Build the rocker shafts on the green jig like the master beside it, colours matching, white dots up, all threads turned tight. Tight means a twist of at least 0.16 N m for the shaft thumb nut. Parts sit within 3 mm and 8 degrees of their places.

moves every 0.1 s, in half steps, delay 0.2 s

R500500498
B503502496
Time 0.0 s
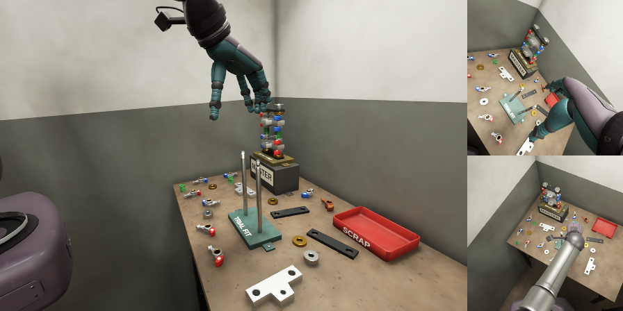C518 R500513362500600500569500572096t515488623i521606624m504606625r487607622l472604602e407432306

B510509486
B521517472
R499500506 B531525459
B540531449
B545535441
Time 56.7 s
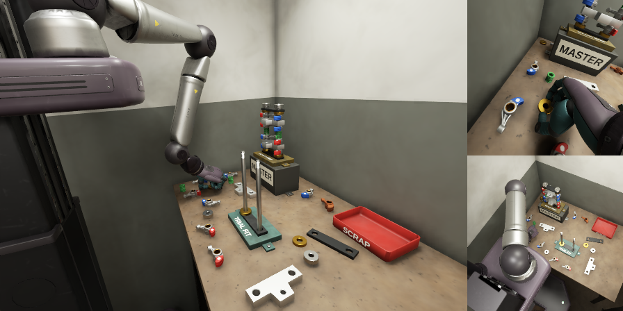C518 R474596441492594533596499527017t517523606i517567607m506543572r490540564l479539557e476467433

Rt500503499i501494499m500500497l500500498
R498502498m500500497r500500497l500500498
Rm500500497r500500497l500500498
Rt499504498i501493497m500500497l500501498
Rt499505498i501492497m500500497r500501498l500501498
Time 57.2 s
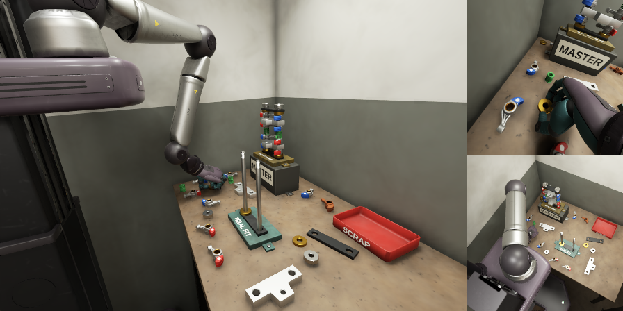C518 R474596441492594533596499527017t518524607i517568608m506543567r491540559l479539554e476467433

Ri501491497
Rt500506498i502490496m500501498r499501499l500501499
Rr499501499l500501499
Rm500501499
Rm500501499r500501499l500501499
hold
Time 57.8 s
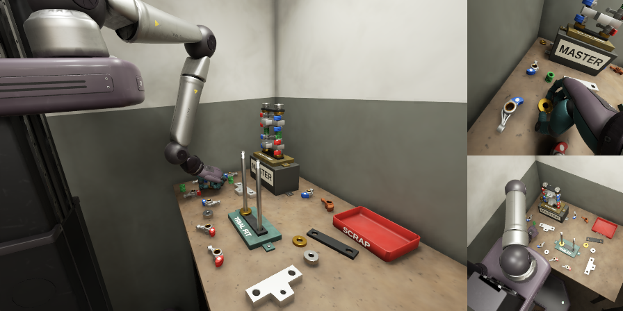C518 R474596441492594533596499527018t518524607i518568608m506545563r490542557l478542551e476467433

R498496498
R498482498r500501499
R500464498
R514438490t499504498i501493498
R532414481t499502498i500496498
R552394471m500500501r500500501l501499501
R568380463t500503498i501495498
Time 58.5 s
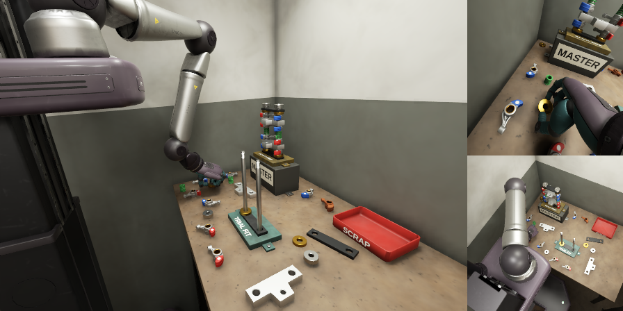C518 R474591440492594533596499527017t518524607i518567608m506545563r490543556l478542551e477463433

R575372457i501493498
R578370451t500504498i501493497e527358432
R578372441t500505498i501492497r499501499l500501499e520360420
R577376431t500506497i502491496m500500499e516364409
R576384418
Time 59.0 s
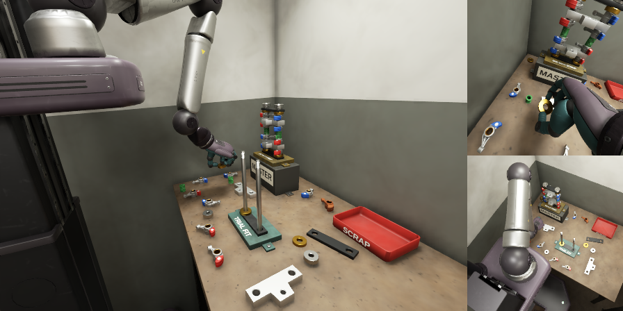C518 R487568434492594533596499527017t518524607i517567608m506545563r490542557l479541552e484438424

R572390407
R566400394i501491496
R559410385
R553424373
R547440364e507442379
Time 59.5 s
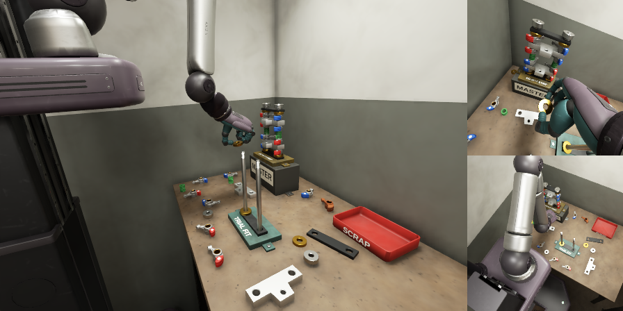C518 R503545419492594533596499527017t518524607i518567608m506545563r489543556l478542551e487412404

R538458354
R529476349
R520494345
R513510348
R505520359t499504497i501493497e544538414
